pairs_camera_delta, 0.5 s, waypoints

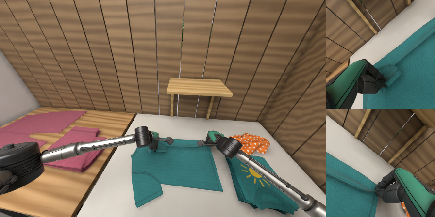R 260 203 622, 4 68 73, 14 -73 67, 0, tips 15 42 124, 22 53 126, 5 51 125, -12 47 122, -28 49 109. L -45 216 594, 1 84 54, -14 53 -83, 0, tips 15 -43 125, 22 -53 126, 2 -47 125, -13 -47 122, -28 -49 110. Base. Camera 1343, -2 -84 -54

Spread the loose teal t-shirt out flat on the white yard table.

R: position x=-1 y=+6 z=-7 rotation rx=+9.9 ry=+0.7 rz=-1.4 thumb thumb_x=+6 thumb_y=+38 thumb_z=-22 index index_x=-3 index_y=-23 index_z=-11 middle middle_x=+0 middle_y=-11 middle_z=-6 ring ring_x=+0 ring_y=+1 ring_z=+0 little little_x=+0 little_y=+1 little_z=+0 | L: position x=-1 y=+8 z=-4 thumb thumb_x=+6 thumb_y=-39 thumb_z=-23 index index_x=-3 index_y=+25 index_z=-12 middle middle_x=+3 middle_y=+11 middle_z=-6 little little_x=+0 little_y=+0 little_z=+0 | base forward=+0 left=+0 turn_left=+0.0
